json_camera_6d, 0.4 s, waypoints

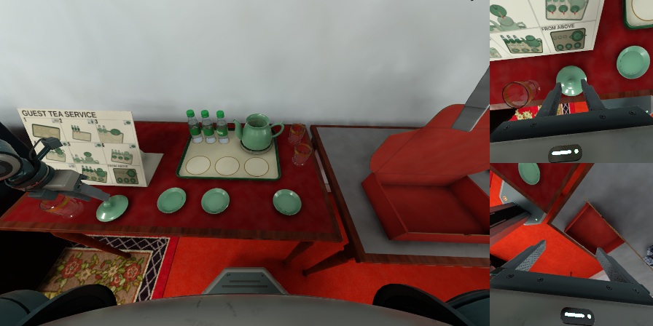R 463 -99 322, 14 80 59, 87 -38 32, 128. L -494 113 542, 0 47 88, 100 0 0, 50. Base. Head 0 50. Camera 590, 0 -64 -77
{"right": {"position": [0.463, -0.099, 0.322], "rotation": [-0.481, -0.463, 0.744, 0.866, -0.383, 0.322], "gripper": 0.128}, "left": {"position": [-0.494, 0.113, 0.542], "rotation": [-0.001, -0.885, 0.466, 1.000, -0.003, -0.003], "gripper": 0.050}, "base": [0.000, 0.000, 0.000], "head": [-0.001, 0.872]}

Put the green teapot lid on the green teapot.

{"right": {"position": [0.463, -0.100, 0.322], "rotation": [-0.482, -0.464, 0.744, 0.866, -0.382, 0.322], "gripper": 0.128}, "left": {"position": [-0.496, 0.145, 0.586], "rotation": [-0.002, -0.885, 0.466, 1.000, -0.004, -0.003], "gripper": 0.049}, "base": [0.000, 0.000, 0.000], "head": [-0.002, 0.872]}
